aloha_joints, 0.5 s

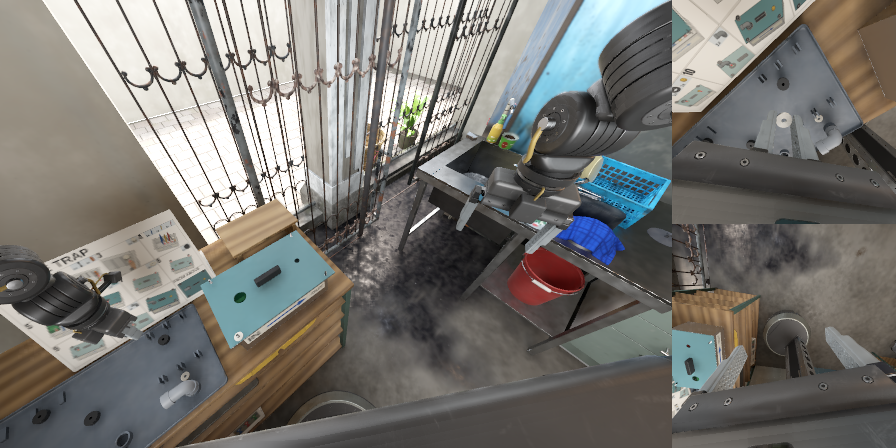R joints 145 54 -126 139 -75 28 -156, 358 -350 431, 0 0 -100, -58 -81 0, 110. L joints 81 71 -105 111 -68 -12 -71, 388 470 152, 1 0 -100, -34 -94 0, 21. Torso joints 895. Base. Camera 128 -11 769, 66 -10 -74, -15 -99 0
[1.408, 1.233, -1.841, 1.942, -1.187, -0.205, -1.240, 0.19, 2.532, 0.942, -2.206, 2.425, -1.301, 0.484, -2.717, 1.00, 0.895, 0.000, 0.000, 0.000]

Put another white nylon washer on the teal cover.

[1.575, 0.935, -1.887, 1.909, -1.271, -0.104, -1.353, 0.14, 2.538, 0.943, -2.205, 2.423, -1.304, 0.492, -2.720, 1.00, 0.893, 0.000, 0.000, 0.000]
